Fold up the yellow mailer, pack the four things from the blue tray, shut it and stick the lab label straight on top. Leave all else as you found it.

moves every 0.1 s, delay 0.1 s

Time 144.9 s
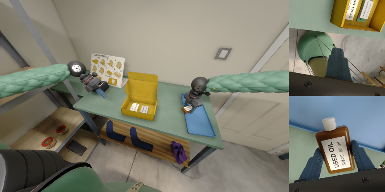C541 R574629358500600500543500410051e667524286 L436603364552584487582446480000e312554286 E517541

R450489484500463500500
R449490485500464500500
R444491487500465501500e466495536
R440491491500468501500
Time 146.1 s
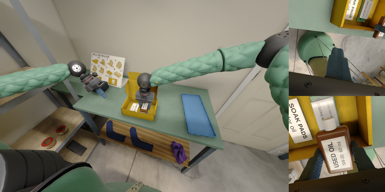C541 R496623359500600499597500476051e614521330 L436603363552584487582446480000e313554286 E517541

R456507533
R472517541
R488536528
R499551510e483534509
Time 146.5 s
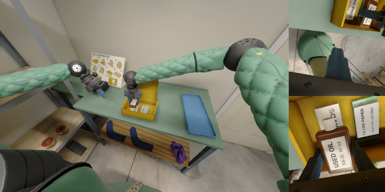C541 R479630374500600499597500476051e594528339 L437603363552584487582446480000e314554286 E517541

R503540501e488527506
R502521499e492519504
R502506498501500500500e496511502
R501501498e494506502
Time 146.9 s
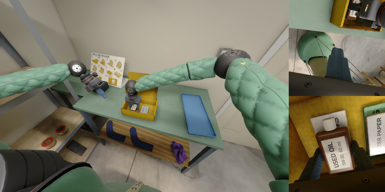C541 R479645375500600500597500476051e590538341 L437603363552584487582446480000e313554286 E517541

R501499499
hold
hold
hold
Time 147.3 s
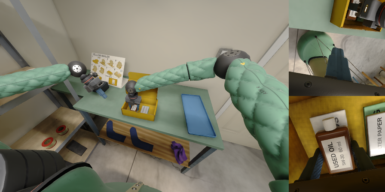C541 R479646375500600500597500476051e590539341 L437603363552584487582446480000e314554286 E517541

hold
R501498498
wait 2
R501498499500500500521
hold
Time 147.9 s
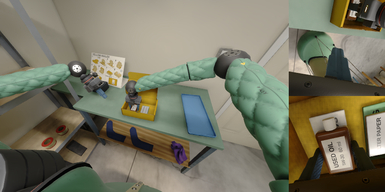C541 R479645375500600500597500476051e590538341 L437603363552584487582446480000e313554286 E517541

hold
hold
R500494499
R501472498
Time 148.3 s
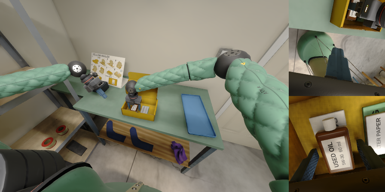C541 R479645375500600500597500476072e590538341 L437603363552584487582446480000e313554286 E517541

R502448497
R506437496500504500500
R510438495500509500500e510467491
R514438497500515500500e512465489
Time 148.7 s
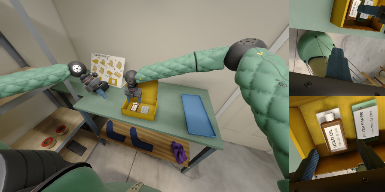C541 R481624374500600500596500471072e594528339 L437603363552584487582446480000e313554286 E517541

R516438498500521500500e511466488
R515441502499528500500e509468488
R513445504499534500500e505469488
R510447506500536500500e501471489
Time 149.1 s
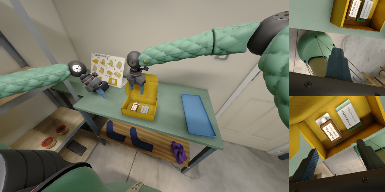C541 R487597375500600500579500439072e601510332 L437603363552584487582446480000e313554286 E517541

R510450507500535500500e499472489
R511451508500536500500e497470488
R511455511500536500500e495473489
R513463523500536500500e491481494
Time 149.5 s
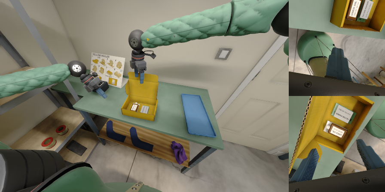C541 R491576378500600500535500406072e603495325 L437603363552584487582446480000e313554286 E517541

R515477536500535500500e487492501
R515492549500533500500e482503508
R514504551500526500500e479512514
R509505533500515500500
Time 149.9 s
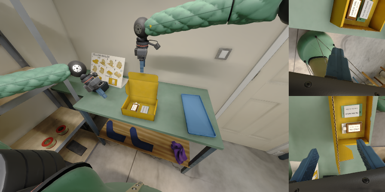C541 R497568396500600499484499401072e600489323 L436603363552584487582446480000e313554287 E517541

R504500510501505500500
hold
hold
hold
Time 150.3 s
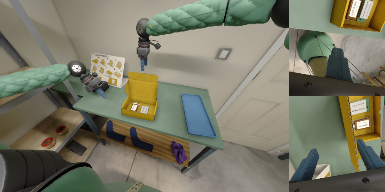C541 R499569401500600500475500403072e598490324 L437603363552584487582446480000e313554286 E517541

hold
R500501500
R499501500
hold
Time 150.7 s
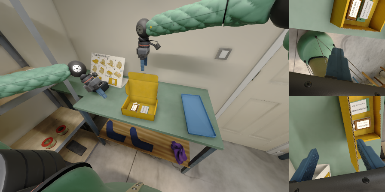C541 R499570402500600500476500403072e598490325 L437603363552584487582446480000e313554286 E517541

hold
hold
R502504499
R503510500
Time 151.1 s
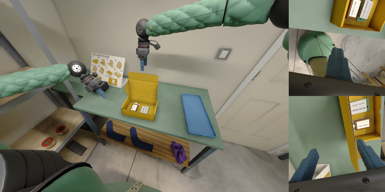C541 R498570402500600500476500403072e598490325 L437603363552584487582446480000e313554286 E517541

R502512500
R501511499
R500508497
R500506496
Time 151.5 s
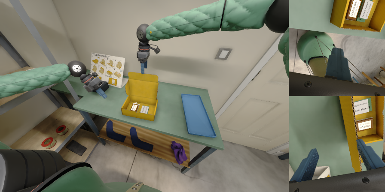C541 R499576402500600500476500403073e598493326 L437603363552584487582446480000e313554286 E517541

R500508494
R499511490
R497511483
R496511478
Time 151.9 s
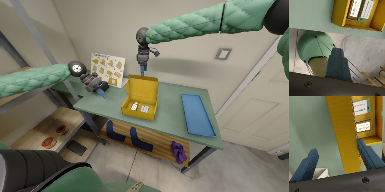C541 R498579399500600500476499403073e599494327 L437603363552584487582446480000e313554286 E517541

R496512478
R497514483e494503503
R499516488e493506505
R500515493498500500500
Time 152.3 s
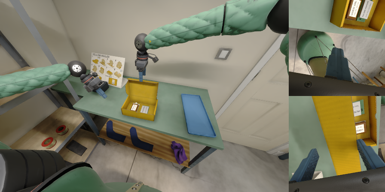C541 R496585392499600500476500403073e599493326 L436603363552584487582446480000e313554286 E517541

R500515496487500503500
R500516496475500506500
R501517496470500508500
R500515496471500508500
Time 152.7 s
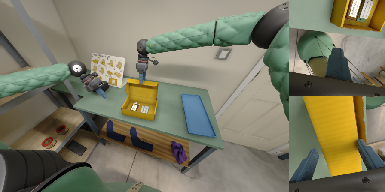C541 R496592390494596474476473407073e600505331 L437603363552584487582446480000e313554287 E517541

R500508497482500505500
R500501497494500501500
hold
hold
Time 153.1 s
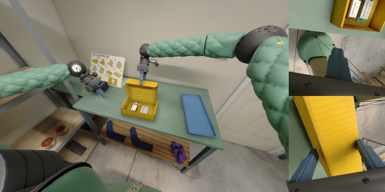C541 R495595389488587453479451415073e598519335 L436603362552584487582446480000e313554285 E517541

hold
hold
R501500500501500500485
hold
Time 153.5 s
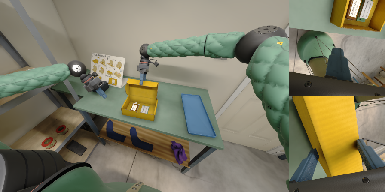C541 R495595389488588453479452415073e598519336 L437603363552584487582446480000e313554286 E517541

hold
hold
R501499498502500500500
R500500494506500499500
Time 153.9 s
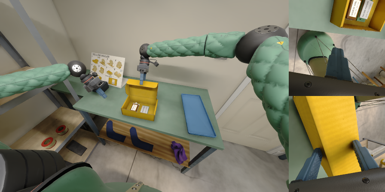C541 R495595389488588454479452415059e598519335 L436603363552584487582446480000e313554286 E517541

R499502489511500497500
R497509483512500497500e499485496
R496516478511500497500
R496521478511499497500
